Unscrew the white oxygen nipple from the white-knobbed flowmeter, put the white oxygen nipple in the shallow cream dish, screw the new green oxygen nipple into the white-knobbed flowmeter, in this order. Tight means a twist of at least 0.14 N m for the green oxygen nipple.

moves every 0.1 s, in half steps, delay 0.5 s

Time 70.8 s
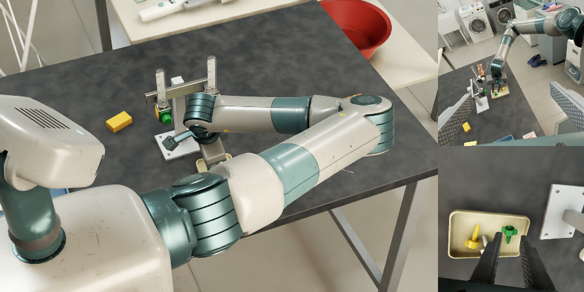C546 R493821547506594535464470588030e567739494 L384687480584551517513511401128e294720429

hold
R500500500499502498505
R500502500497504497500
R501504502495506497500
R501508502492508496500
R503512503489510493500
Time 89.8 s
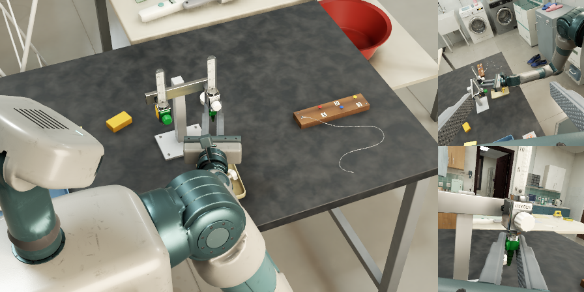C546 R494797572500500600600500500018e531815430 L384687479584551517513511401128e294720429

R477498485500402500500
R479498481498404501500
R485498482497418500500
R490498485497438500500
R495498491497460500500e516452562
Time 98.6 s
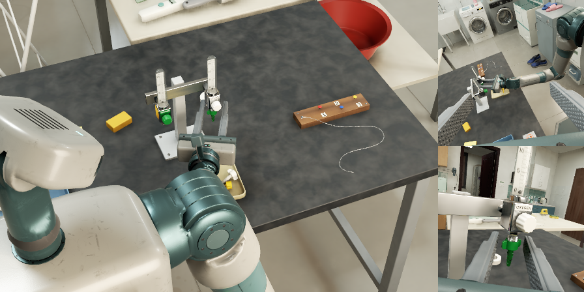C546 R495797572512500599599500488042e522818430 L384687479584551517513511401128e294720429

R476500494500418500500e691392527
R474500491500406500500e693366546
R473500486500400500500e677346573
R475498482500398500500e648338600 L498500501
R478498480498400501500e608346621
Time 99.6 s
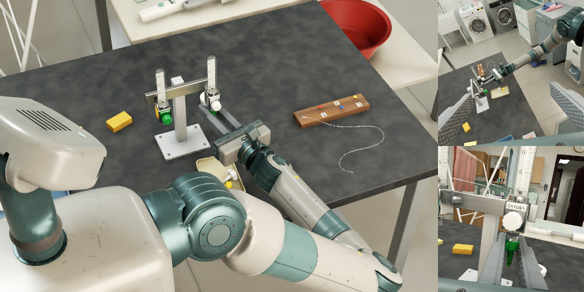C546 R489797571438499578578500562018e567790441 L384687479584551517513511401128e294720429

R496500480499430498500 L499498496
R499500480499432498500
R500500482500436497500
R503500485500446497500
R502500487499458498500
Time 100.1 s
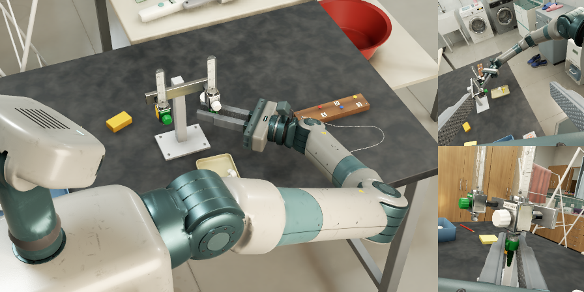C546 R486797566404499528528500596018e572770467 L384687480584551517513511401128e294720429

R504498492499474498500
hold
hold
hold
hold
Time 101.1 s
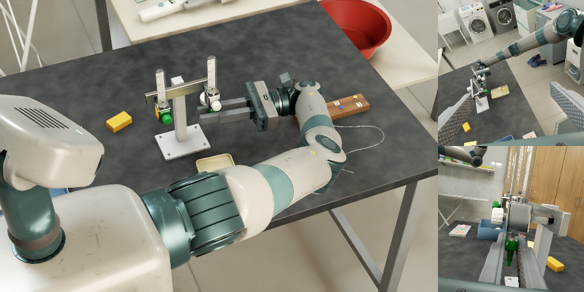C546 R486797562403499477477500597018e546769497 L384687479584551517513511401128e294720429

R499496496
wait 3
R500498500499508498524
R502498506500520497500
R502500512500538497500e578504431
R502498514500552500500e602496406
R503498519500562500500e609492390
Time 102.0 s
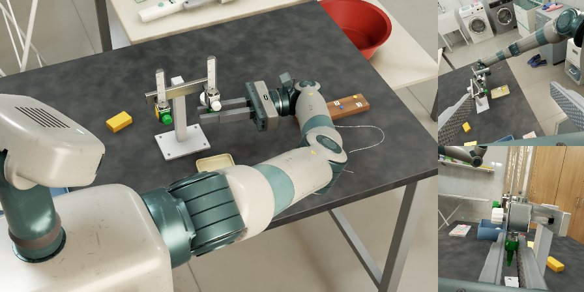C546 R486797562403499477477500597018e547769496 L384687480584551517513511401128e294720429

R501496517498568501500e602490385
R501496517500570500500
R503496516500574500500
R506496519500578500500
R510498518498582501500
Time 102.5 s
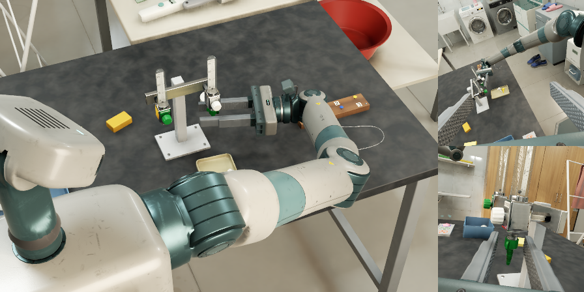C546 R486797563400500492492500600042e557769487 L384687479584551517513511401128e294720429

R515498518498590501500
R521498516500596500500
R526498515500600500500
R530498511500602500500e357676377
R533498508500604500500e319674404
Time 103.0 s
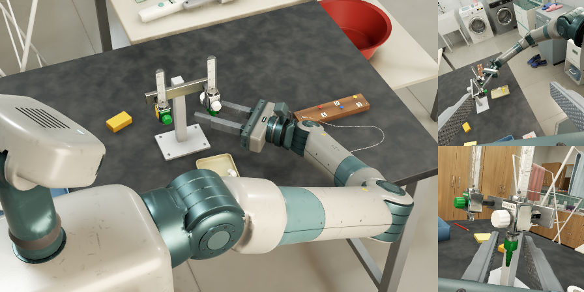C546 R486797568410500543543500590042e574768465 L384687479584551517513511401128e294720429

R535496507500606500500e297656439
R534490503501604502500e280634469
R530488498503596503500e265612489
R522490495503580503500e284584499
R513492494501560502500e324556505
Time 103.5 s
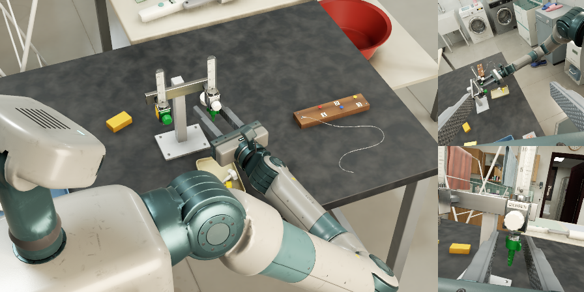C546 R490797572453501588588500547042e565791440 L384687479584551516513511401128e294720430

R507494496501538502500
R505496496
hold
hold
hold
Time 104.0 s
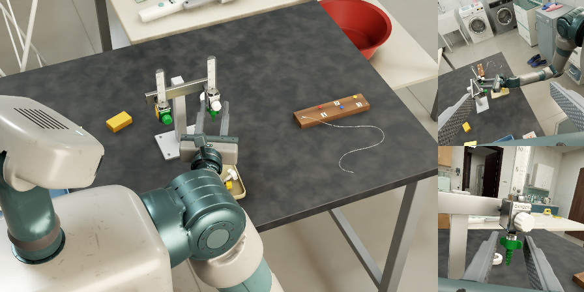C546 R496797572513500599599500487042e527816431 L384687480584551517513511401128e294720430

hold
R499498498502498499460
R499498498500496497460
R497498500499490498469
R496498501500480500500
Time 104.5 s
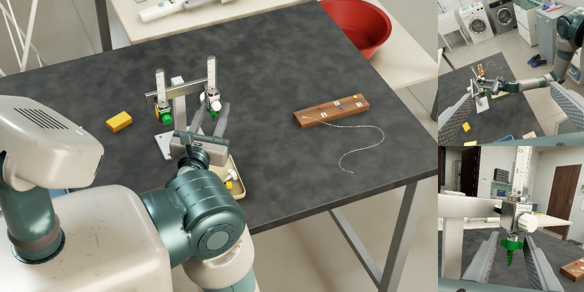C546 R496797572525500597597501475042e512820432 L384687479584551517513511401128e294720429

R488498502500460500500
R483498501500440500500
R477498498500420500500e711408511
R475498495500408500500
R472498492500402500500
R473500489500400500500
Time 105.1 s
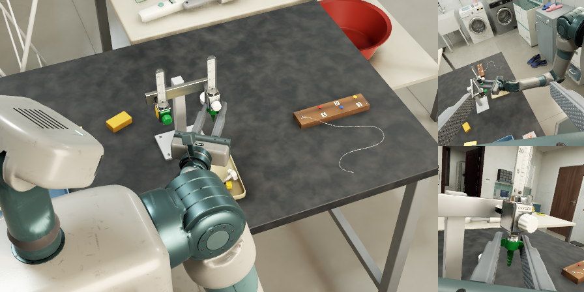C546 R496797572521500598598500479030e516819431 L384687479584551517513511401128e294720429

R474500485500400500500
R476500481499400498500
R479500478499404498500
R482500479499408498500
R486500478499412498500
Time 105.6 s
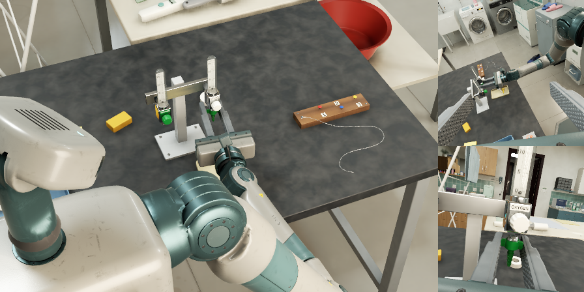C546 R492797572470500596596500530030e554802434 L384687479584551517513511401128e294720429

R489498478500416497500e456466640
R493500480500420497500e425494634
R496500480500428497500e403510629
R499498483499440498500e405508611
R500498487499456498500
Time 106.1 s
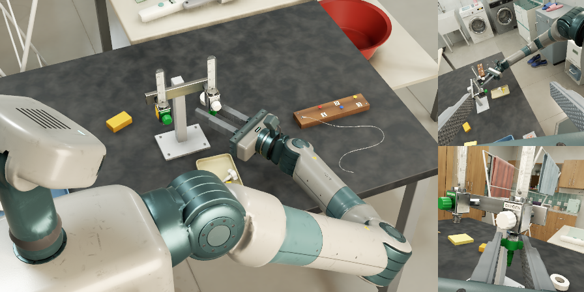C546 R487796568417499556556500583030e572779453 L384687480584551517513511401128e294720429

R499498493499474498500
L502498496
hold
R502498499
hold
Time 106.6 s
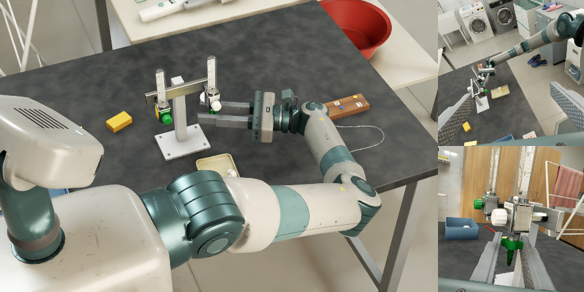C546 R486797564400499506506499600030e560776478 L384687479584551517513511401128e294720429

hold
R499498498
hold
hold
hold
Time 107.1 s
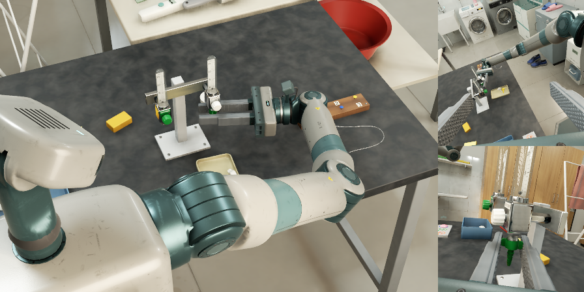C546 R486797563400499494494500600029e554776484 L384687479584551517513511401128e294720430

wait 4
R500498500500510500513
R501498507500520500500
R502498512500540500500e563498429
R503496516500558500500e590482405
R504496517500572500500e603468389
R506498516500580500500e588480381
R507500518500586500500
R511502519497592500500
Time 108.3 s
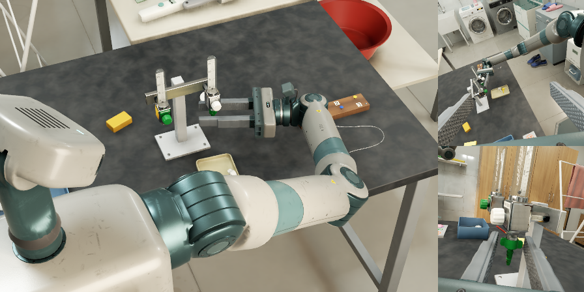C546 R486797564400500500500500600042e556776482 L384687480584551517513511401128e294720429

R518500519498596501500
R524498516498600501500
R530498514500604500500
R535496510500608500500e351660401
R535496507500610500500e317656432
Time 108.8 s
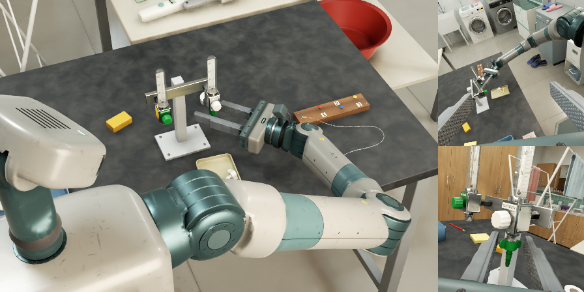C546 R486797568412500547547499588042e573773462 L384687479584551517513511401128e294720429

R534494503501608502500e292642461
R533492498501602502500
R526492494501588502500
R518494493501566502500
R509496492501544502500
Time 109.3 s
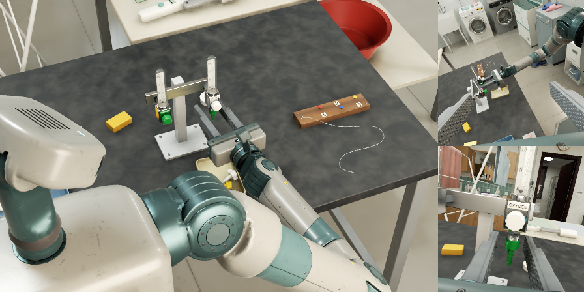C546 R491797572460500592592499540042e562794438 L384687479584551516513511401128e294720430

hold
hold
hold
R502498499500502500500
hold
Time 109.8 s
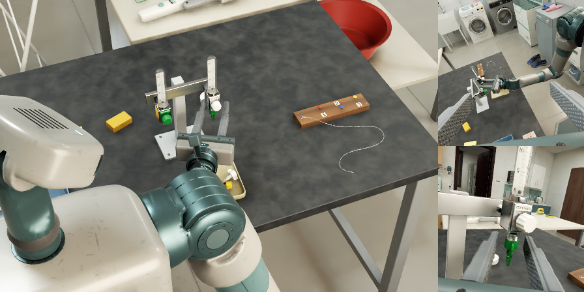C546 R496797572518500598598500482042e524817432 L384687479584551517513511401128e294720430

hold
hold
R500498500500498500460
R500496500500496500460
R497496500500490500460
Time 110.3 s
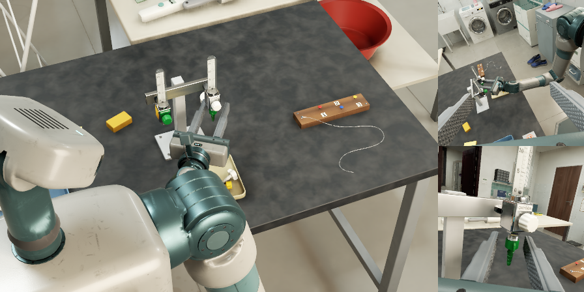C546 R496797572525500597597500475042e515819433 L384687479584551517513511401128e294720429

R494496500500478500500
R488496502500458500500
R482498500500436500500
R476498499500416500500e702406507
R472498495500402500500e709378525
R471498490500396500500
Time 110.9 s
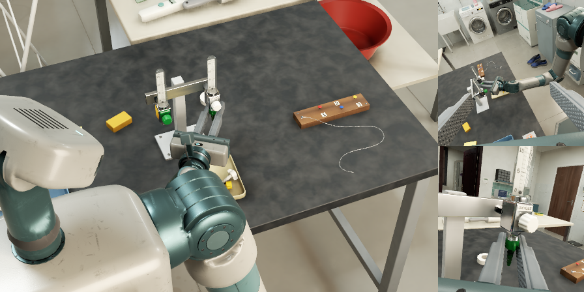C546 R496797572524500597597500476018e517819433 L384687479584551517513511401128e294720429

R473498486498396501500
R475498482498398501500
R478498480498402501500e586372614
R479498478497404500500e551382635
R485498479499410498500e521400642
